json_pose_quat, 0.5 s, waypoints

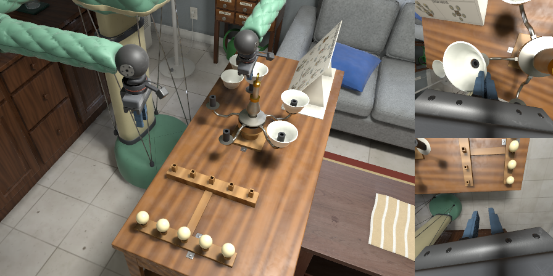R 549 -642 352, 0 0 -100, 34 -94 0, 22. L 654 -102 221, -1 36 -93, 12 -92 -36, 2. Camera 1131 -1228 1101, -36 60 -72, 85 52 1
{"right": {"position": [0.549, -0.642, 0.352], "rotation": [0.002, -0.985, -0.174, 0.000], "gripper": 0.022}, "left": {"position": [0.654, -0.102, 0.221], "rotation": [0.183, -0.981, -0.063, -0.004], "gripper": 0.002}}

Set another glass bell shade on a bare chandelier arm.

{"right": {"position": [0.550, -0.642, 0.351], "rotation": [-0.005, -0.985, -0.174, 0.000]}, "left": {"position": [0.654, -0.102, 0.213], "rotation": [0.184, -0.981, -0.063, -0.004], "gripper": 0.000}}
